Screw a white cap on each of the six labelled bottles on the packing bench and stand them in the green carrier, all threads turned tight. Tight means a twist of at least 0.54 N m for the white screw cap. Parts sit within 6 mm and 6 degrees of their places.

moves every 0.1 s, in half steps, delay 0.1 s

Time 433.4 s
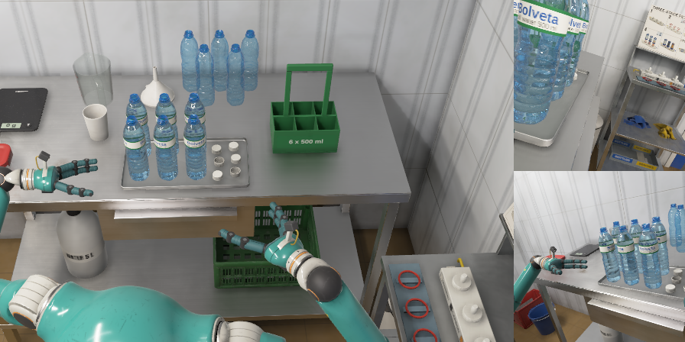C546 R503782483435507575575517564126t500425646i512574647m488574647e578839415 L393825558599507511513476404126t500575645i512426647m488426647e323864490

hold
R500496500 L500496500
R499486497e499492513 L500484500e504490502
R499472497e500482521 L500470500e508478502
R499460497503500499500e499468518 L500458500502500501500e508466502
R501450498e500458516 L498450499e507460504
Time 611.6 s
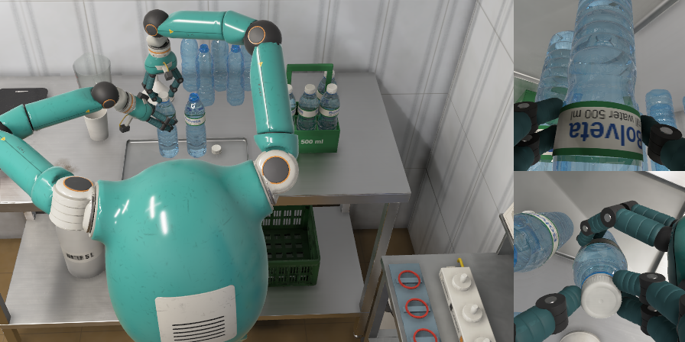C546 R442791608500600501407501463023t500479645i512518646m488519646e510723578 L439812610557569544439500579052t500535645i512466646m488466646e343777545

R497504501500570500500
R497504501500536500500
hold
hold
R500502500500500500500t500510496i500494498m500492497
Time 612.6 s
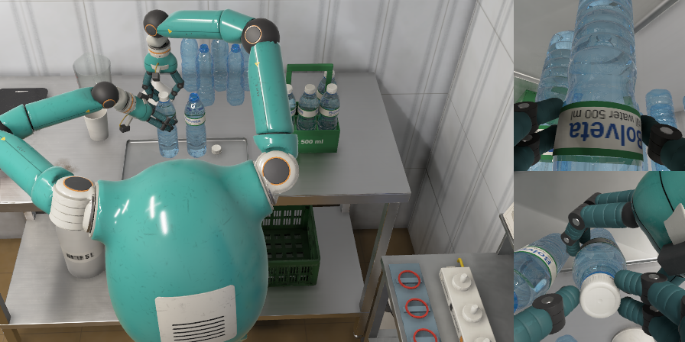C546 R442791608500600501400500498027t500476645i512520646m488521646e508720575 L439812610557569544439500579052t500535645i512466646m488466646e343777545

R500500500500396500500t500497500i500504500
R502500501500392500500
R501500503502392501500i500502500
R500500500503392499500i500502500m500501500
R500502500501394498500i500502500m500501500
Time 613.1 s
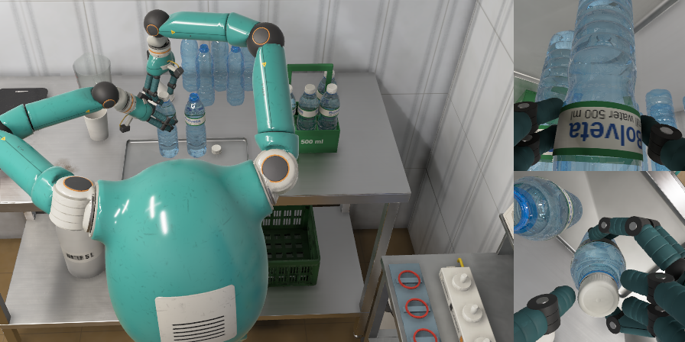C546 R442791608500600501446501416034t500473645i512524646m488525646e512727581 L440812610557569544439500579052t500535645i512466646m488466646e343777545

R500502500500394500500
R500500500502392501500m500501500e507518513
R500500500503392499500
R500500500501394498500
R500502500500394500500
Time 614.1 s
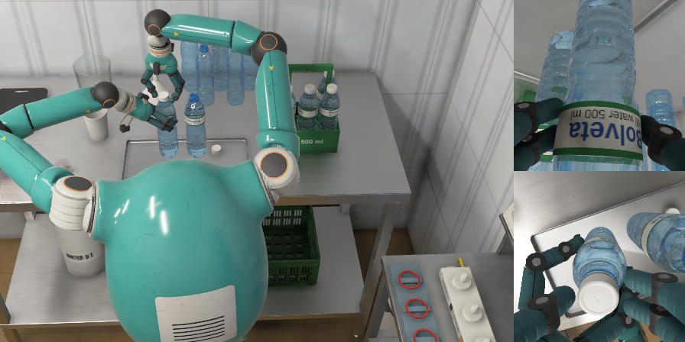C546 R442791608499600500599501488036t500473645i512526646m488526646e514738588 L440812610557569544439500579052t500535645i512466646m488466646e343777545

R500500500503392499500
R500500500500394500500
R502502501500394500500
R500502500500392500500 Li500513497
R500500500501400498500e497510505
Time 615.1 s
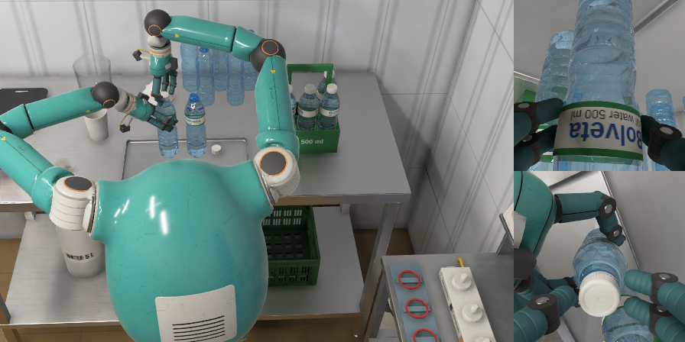C546 R442792608500600500529500596036t500473645i512527646m488526646e514745592 L440812610557569544439500579051t500535645i512466646m488466646e343777545

R500500500t500511500i500489500m500489500 Lt500468490i500526493m500524494
Rt500511500 Lt500458482i500534488m500532490
Rt500503499i500498500m500499500 Li500534488m500532490
Rt500515493i500490496m500492496 Lt500458481i500535487m500533489
Rt500530483i500479490m500480490 Li500535487
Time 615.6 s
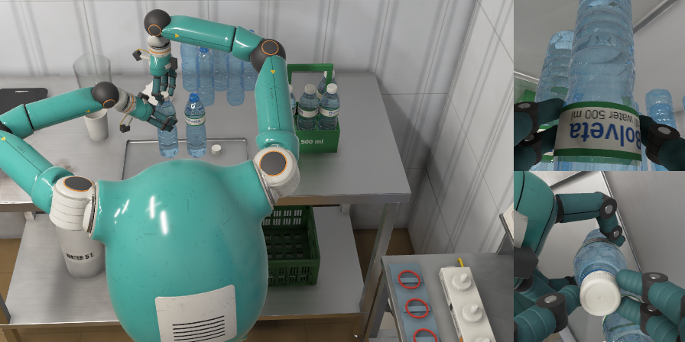C546 R442791608500600500529500596025t500478646i512521647m488520646e514745592 L440812610557569544439500579048t500533645i512467646m488468646e343777545

Rt500537477i500471486m500472487
Rm500474488
Rt500537477i500469485m500472487
hold
R500498500500506500500t500536478
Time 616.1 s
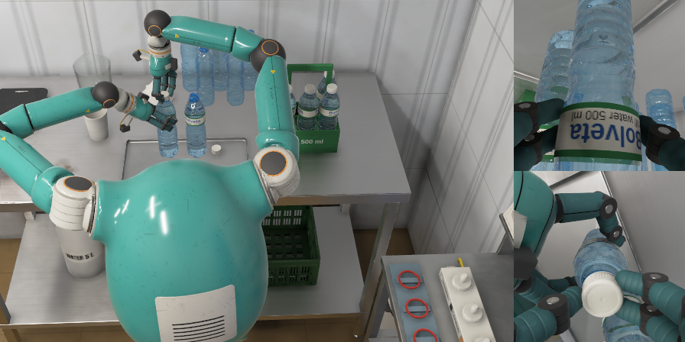C546 R442792608500600500529500596020t500482644i512520646m488518645e514746592 L440812610557569544439500579048t500533645i512468645m488468646e343777545

R500498500500544500500
R498498499500582500500
R498498499500600500500
R498498499500604500500
R498498499497604501500e499478490
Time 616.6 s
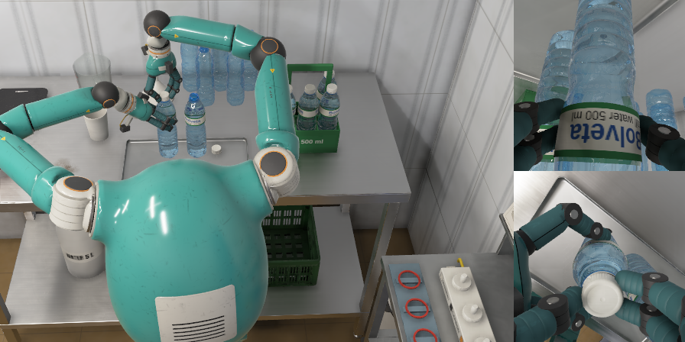C546 R442792608500600501579499562020t500482644i512520646m488518645e514743591 L440812610557569544439500579048t500533645i512468645m488468646e343777545

R498498499497604501500
R498498499500604500500
R496498498500600500500
R496498498500580500500
R498498499500560500500
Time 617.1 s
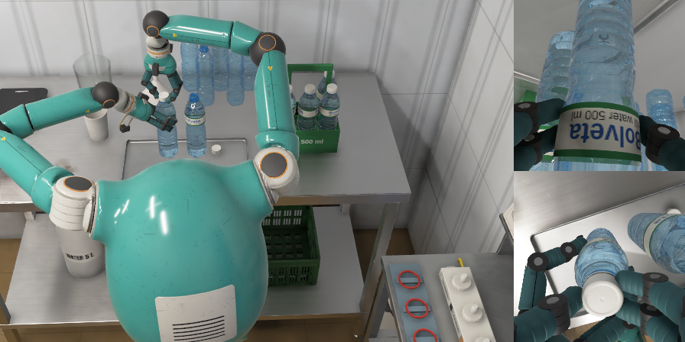C546 R441792608500600501596500472020t500482644i512520646m488518645e514738589 L439812610557569544439500579048t500533645i512468645m488468646e343777545

R498498499499548502500
R498498499499546502500
R500498500500546500500
R500498500500546500500e498486492
R498498499500546500500
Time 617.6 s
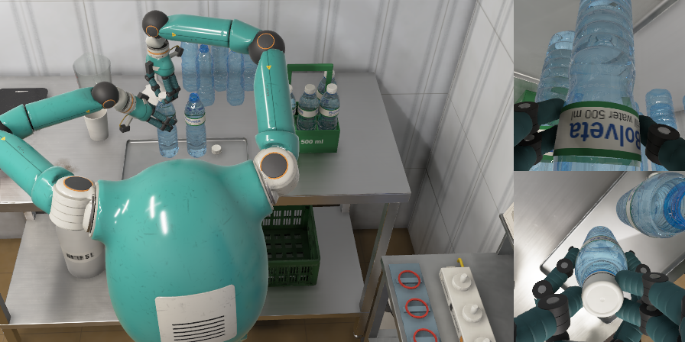C546 R441792608500600500573500432020t500482644i512520646m488518645e513736587 L439812610557569544439499579048t500533645i512468645m488468646e343777545

R498498499500544500500
R500498500499544502500
R499498502499546502500
R499498502500546500500
R498498499500546500500
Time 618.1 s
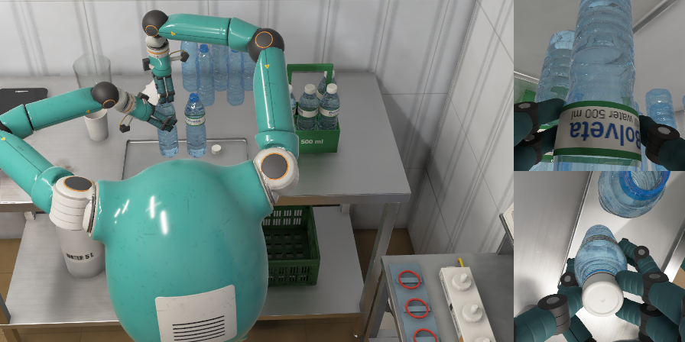C546 R441792608500600500538500408020t500482644i512520646m488518645e512734586 L439812610557569545439499579048t500533645i512468645m488468646e343777545

R498498499500546500500
R500498500500546500500
R500498500500546500500
R500498500499546502500e500486491
R500498500499546502500
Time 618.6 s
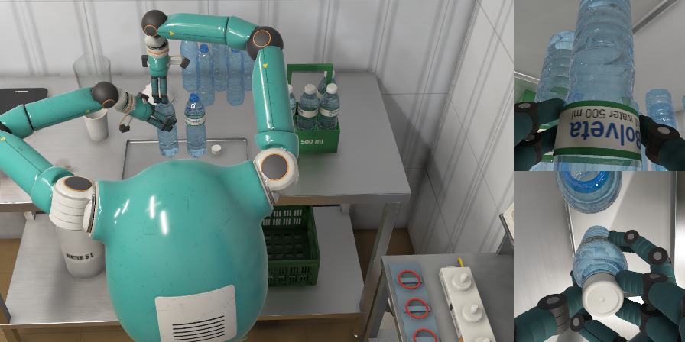C546 R441792608501600500495500400020t500482644i512520646m488518645e511732584 L439812610557569544439500579048t500533645i512468645m488469646e342777545

R500498500500546500500
R499498502500546500500
R499498502500544500500
R500498500500536500500
R500498500500526500500
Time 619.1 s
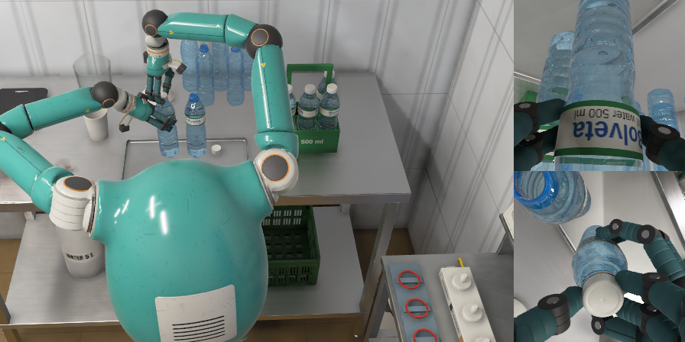C546 R441792609500600500457500410020t500482644i512520646m488518645e511729583 L439812610558569544440500580047t500533645i512468645m488470646e342777545

R500500500500492500500 L500500500500500500500
hold
R500500500500496500500
hold
R500500500
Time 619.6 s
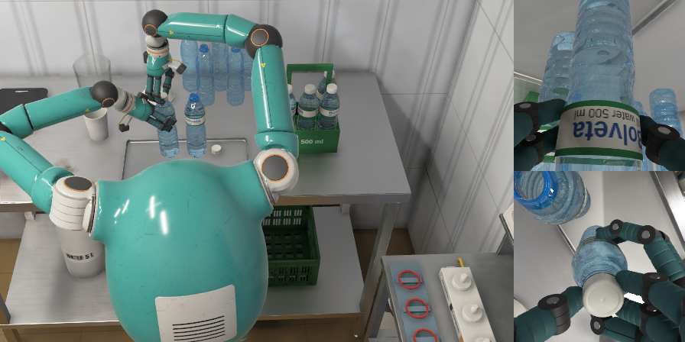C546 R441792609500600499460500409020t500482644i512520646m488518645e511729583 L439812610558569543441499581047t500533645i512469645m488470646e342777545

Lt500475493i500519496m500517496
Rt500535479i500468484m500471486 Lt500498500i500502500m500502500
Lt500501500i500499500m500499500
Lt500502500i500498500m500498500
Lt500502499i500498500m500497500
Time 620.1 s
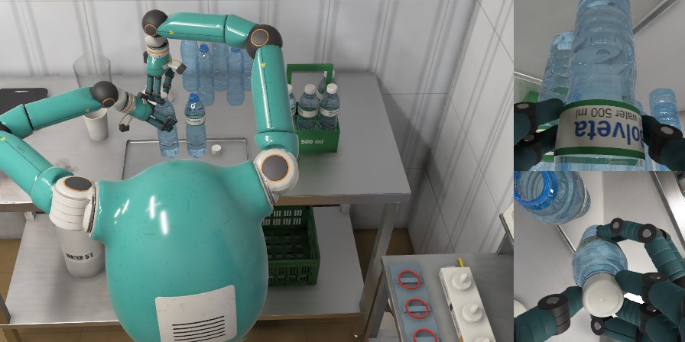C546 R441792609500600499459500409020t500482644i512520646m488518645e511729583 L440812609558569543441500581052t500536645i512466645m488467646e342777545

Lt500505500i500494501m500493500
Lt500510500i500489501m500488500
Lt500508500i500490501m500491500
Lt500504500i500496500
hold
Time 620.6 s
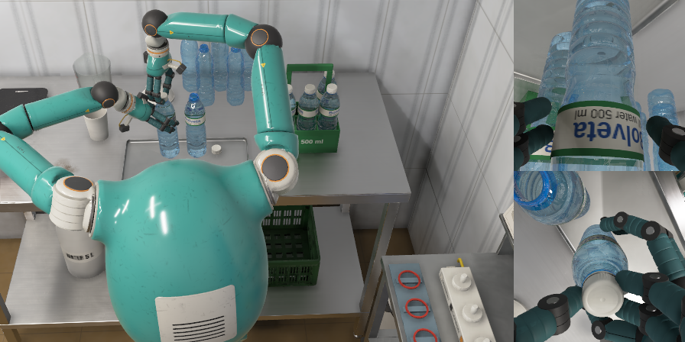C546 R441792609500600499459500409020t500482644i512520646m488518645e511729583 L439812610558569543440500580072t500545645i512455646m488457646e342777545

Li500501500
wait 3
L495496497
R500498500 L487492491
L474486481
L459480471
R499496506502496501500 L451474464
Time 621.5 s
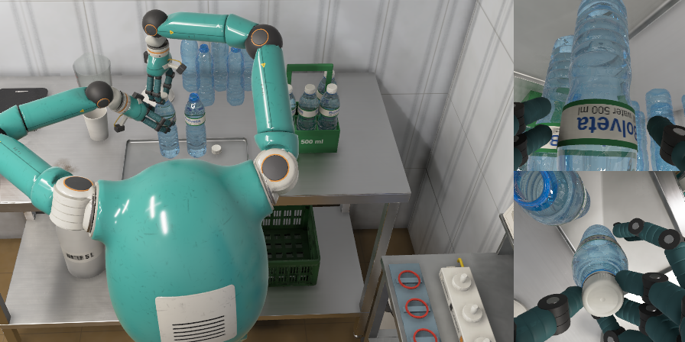C546 R441792609500600499459500409020t500482644i512520646m488518645e511729583 L435810607558569544440500580072t500545645i512456646m488456646e340776542

R499492518502488501500 L450474463
R502486533500478500500 L456478469
R504480548500468500500 L470482476
R508476557500460500500 L483490486
R513470560502454501500
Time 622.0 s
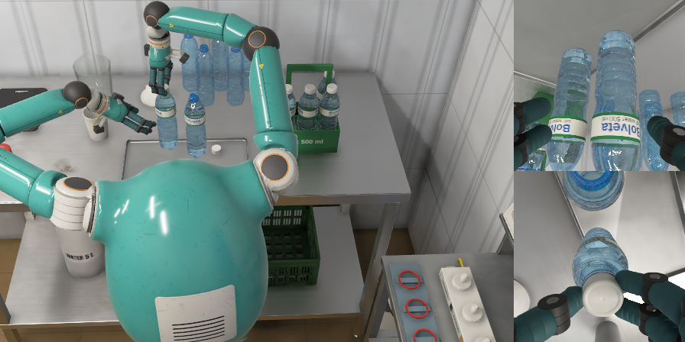C546 R442789617500600499477499403020t500482644i512520646m488518645e509732584 L424804598558569544440500580072t500545645i512456646m488456646e332771528

R526470557502450501500 L498500499
R540474547502446501500
R557480534502446501500
R568484517502448501500
R580484508503448499500
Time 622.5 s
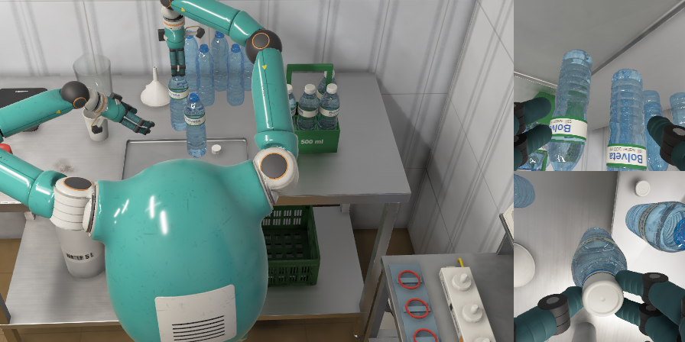C546 R452783630499600500525500403020t500482644i512520646m488518645e511735587 L424803598558569544440500580072t500545645i512456646m488456646e331771527

R593484505501442498500
R601480507500436500500 L500500500
R605474512500432500500t500535480i500468483e577498488
R604466518501432498500e566496484
R598458522501432498500e551500487
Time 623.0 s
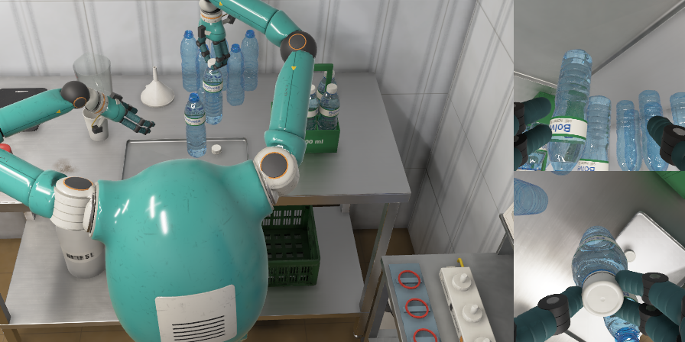C546 R479778632500600500575500433020t500482644i512520646m488518645e533735586 L424803598558569544440500580072t500545645i512456646m488456646e331771527

R596456525500432500500e542506491 L507500499
R595450527500432500500e532500488 L523496499
R596456528500436500500e525498488 L544500499500498500500
R598462524500444500500e524494486 L569502499501496498500
R601472516501458498500e530488478 L585502503502496496500
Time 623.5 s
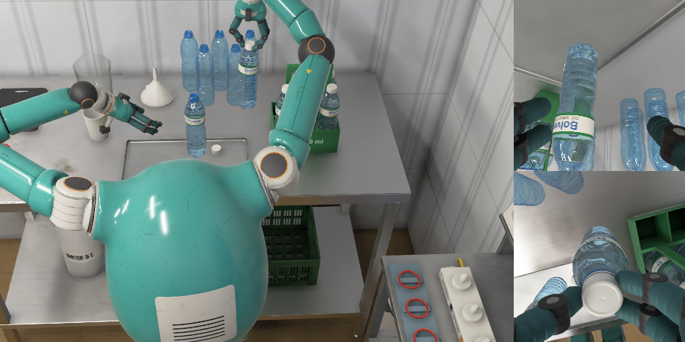C546 R505767640499600500599501488020t500481644i512520646m488518645e544735583 L431803598558569544439500579072t500545645i512456646m488456646e333771531

R605484508501478498500e543494476 L586506510e554506573
R608496502e547506480 L573512517501498498500
R605498500e547510478 L550510516
R595502497e540510481 L527510513
R579502493e535508483 L511504506
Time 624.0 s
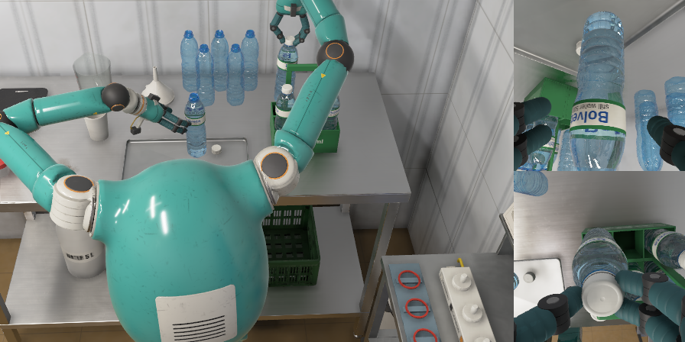C546 R534765641500600500600500503020t500481644i512520646m488518645e555735577 L450806602558568546438500578072t500545645i512456646m488456646e346773548

R561502493e527506485
R542500494e519504486 L498500499
R525500496e512504491
R508500498e505502496
Re500496496
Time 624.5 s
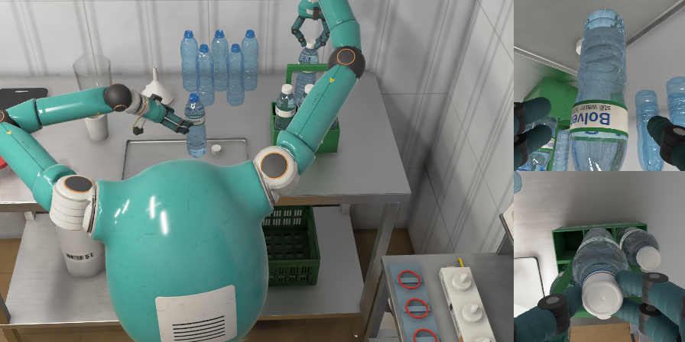C546 R547766640500600500600500503020t500481644i512520646m488518645e562737574 L450806602558567546438500578072t500545645i512456646m488456646e347774550

hold
R498498499500498500500
hold
hold
hold
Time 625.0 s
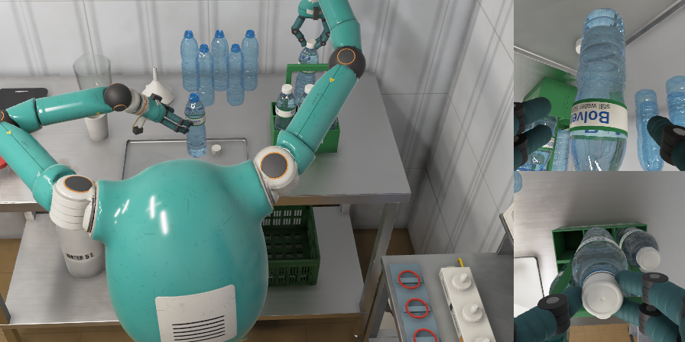C546 R547766640500600500600500504020t500481644i512520646m488518645e562737573 L450806602558567546438500578072t500545645i512456646m488456646e347774550

hold
hold
hold
R499498497
R498500495501500498500t500535481i500467482
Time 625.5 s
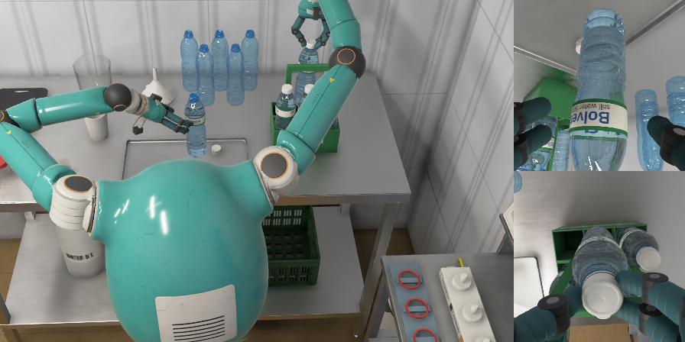C546 R547766640500600500600500504020t500481644i512520646m488518645e562737573 L450806602558567546438500578072t500545645i512456646m488456646e347774550

R498502492499500497500
R498502492499500497500
R499504493499500497500
R500506496
R499506497
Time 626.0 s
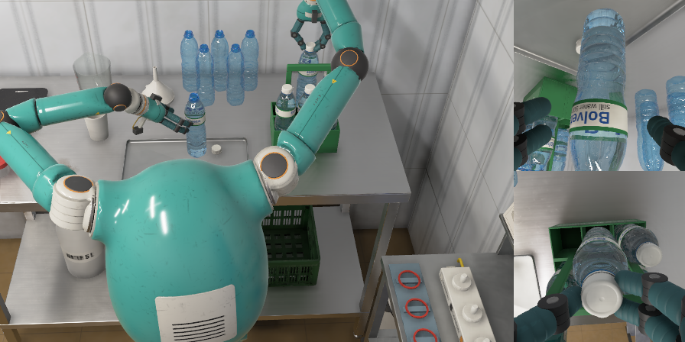C546 R546768638502600499600498504020t500481644i512519645m488517645e564737572 L450806602558567546438500578072t500545645i512456646m488456646e347774550

R498506499
R498506499
R501506498
R501506498
R500506500
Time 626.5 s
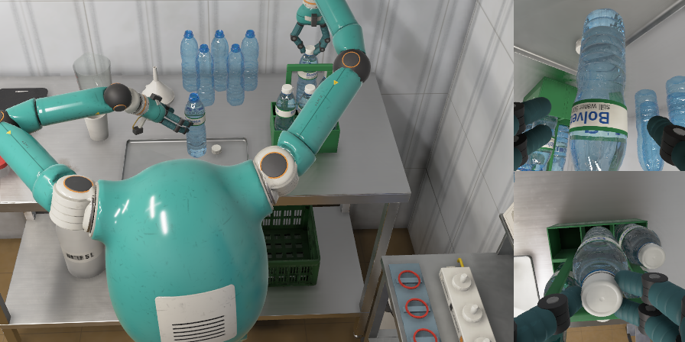C546 R546770638502600499600498504020t500481644i512519645m488517645e565738572 L450806602558567546438500578072t500545645i512456646m488456646e347774550

R498504499
R498500499
hold
hold
R500514500 L511506508
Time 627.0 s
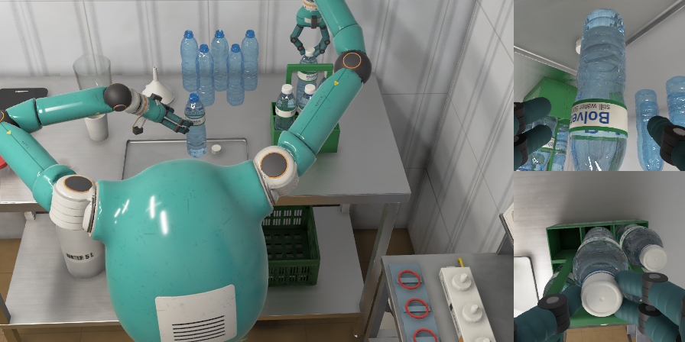C546 R546772638502600499600498504020t500481644i512519645m488517645e566739572 L450806602558567546438500578072t500545645i512456646m488456646e347774550

R501536498 L523514520
R502558496501502498500 L536522529
R502568496503500499500 L543524535500502500500
R501562494504500500500 L537520527
R501548494 L526514519500500500500
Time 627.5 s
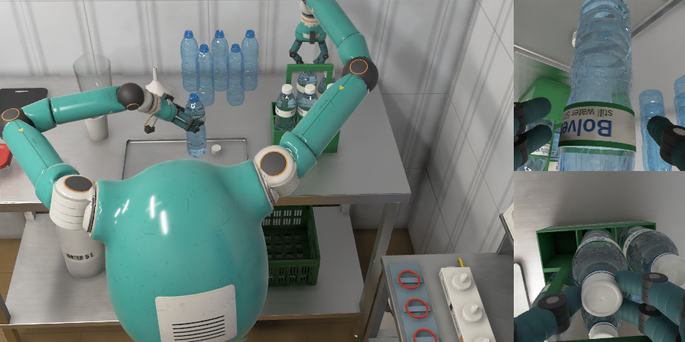C546 R546786638503600500600497504020t500481644i512519645m488517645e571743570 L459811609558568545439500579072t500545645i512456646m488456646e354778556

R500530496 L511506508
R498518499
R498506499
L500500500
hold
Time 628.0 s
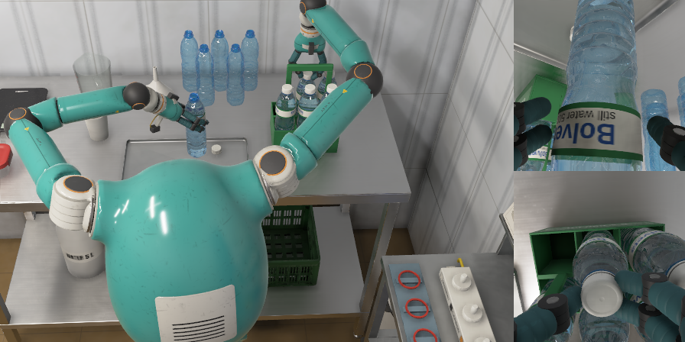C546 R546792637502600501600498503020t500481644i512519645m488517645e574746568 L461812611558568545439500579072t500545645i512456646m488456646e357779558

hold
R500498500
hold
hold
hold
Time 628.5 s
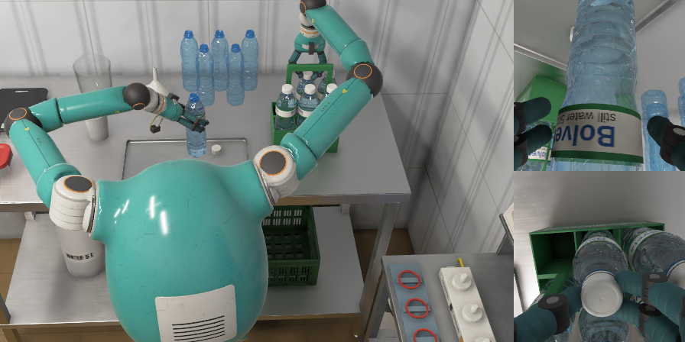C546 R546792637502600501600498503020t500481644i512519645m488517645e574746568 L461813611558568545439500579072t500545645i512456646m488456646e357779559

hold
R500498500
hold
hold
Rt500534481i500469483m500474487 Lt500499500i500501500m500501500
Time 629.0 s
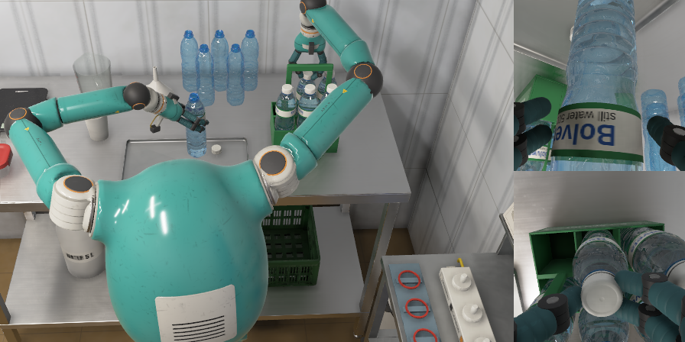C546 R546792637502600501600498503020t500481644i512519645m488517645e574746568 L461812611558568545439500579072t500545645i512456646m488456646e357779559

R500502500t500517493i500484494m500487495 Lt500491500i500510500m500510500
R500504500t500499500i500500501m500500501 Lt500488500i500512500m500512500
Rt500498500i500501500m500501500 Lt500492501i500507501m500507501
Rt500498500i500502500m500502500 Lt500494499i500504500m500505500
Rt500497500i500503500m500503500 Lt500487497i500510498m500510498
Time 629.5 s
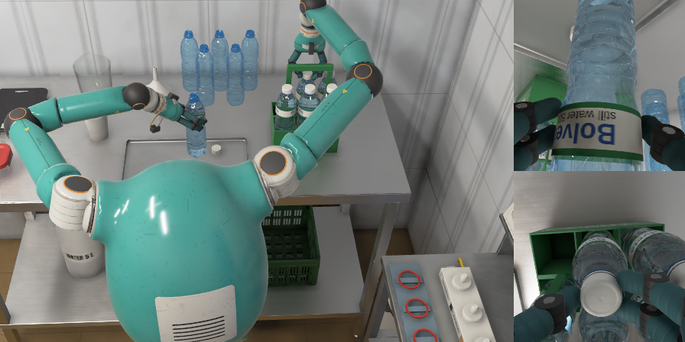C546 R546792637502600502600498503025t500478645i512521646m488519646e574746568 L461812611558568545439500579056t500537646i512464647m488464647e357779559

Rt500497500i500503500m500504500 Lt500479494i500517496m500516496
Ri500503500 Lt500479495m500516497
Lt500478495i500519497m500518497
hold
Rt500499500m500502500
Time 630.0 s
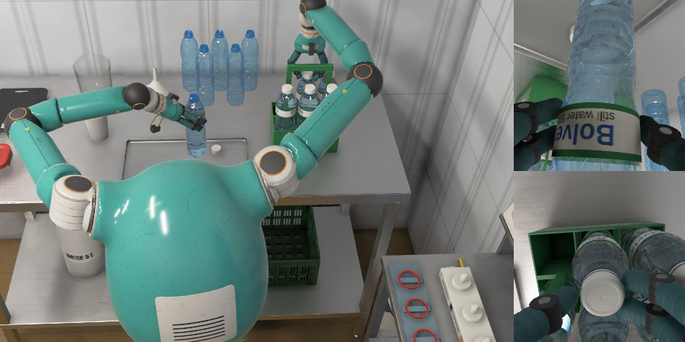C546 R546792637502600501600498503032t500475645i512525646m488523646e574746568 L461812611558568545439500579050t500534645i512466646m488467646e357779559

Rt500498501m500503501 Lt500478494
hold
Ri500501501
Rt500499500m500501500
R502488501i500501500m500501500
R501470503
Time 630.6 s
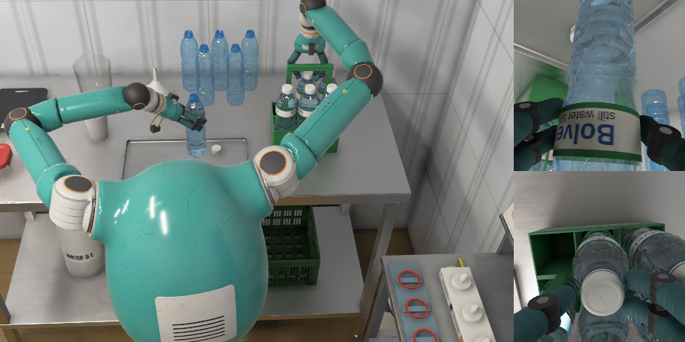C546 R546792637502600501600498503036t500473646i512526647m488526646e574746568 L461812611558568545439500579050t500534645i512467646m488467646e357779559

R498452504 L496496500
R497440505 L489494499
R487446507 L485494499
R469466506 L479494497
R444486506 L474494497
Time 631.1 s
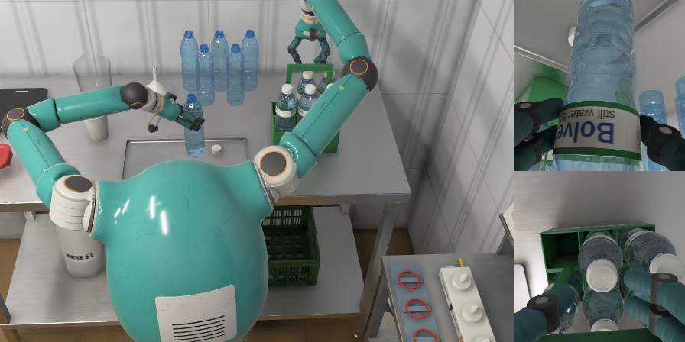C546 R545780638502600501600498503037t500473645i512526646m488526646e570743570 L459812611558568545439500579050t500534645i512467647m488467646e356779558

R419498506 L474496497
R402508503 L480500498
R395516500e456488526 L487504499
R399528488 L492504498
R408542472499498502500
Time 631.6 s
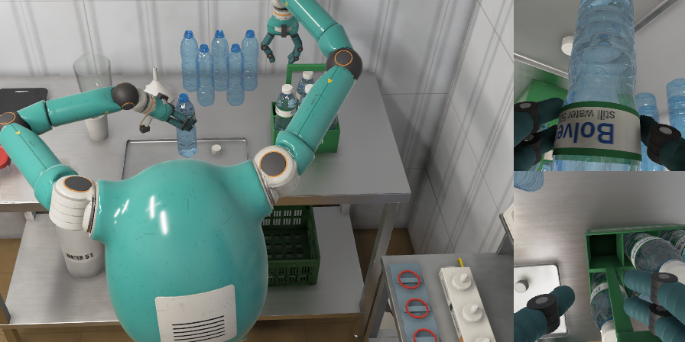C546 R523780639503600501600497503037t500473645i512527646m488526646e560740577 L453812610558567545439500579050t500534645i512467647m488467646e351779554

R417558459
R426564452499496502500
R430564448
R431566446499498502500
R431566446499498502500
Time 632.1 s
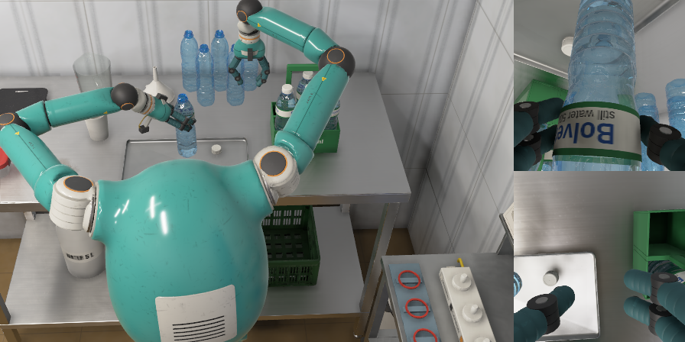C546 R501795628502600501600497506037t500473645i512527646m488526646e557743580 L453812610558567545439500579050t500534645i512467647m488467646e351779554

R430566448498496504500e480510516
R432568449e473510520
R436572451499498502500e470516522
R450582461e470526525
R469586478e480530521
